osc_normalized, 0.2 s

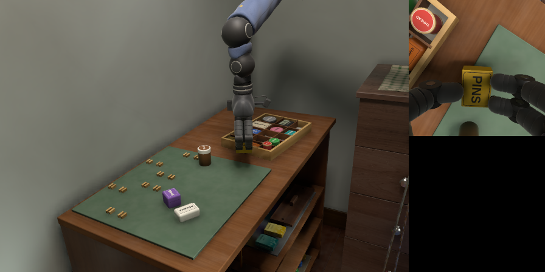R 627 -143 78, -1 4 -100, -28 96 4, 30, tips 0 -27 158, 15 25 160, -15 25 160. Camera 322 902 597, 36 -84 -40, -93 -36 -7

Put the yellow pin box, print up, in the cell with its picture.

[-0.045, -0.374, -0.004, 0.030, -0.001, -0.384, 0.80, 0.000, 0.000, 0.000, 0.000, 0.000, 0.000, 0.000, 0.000, 0.000]
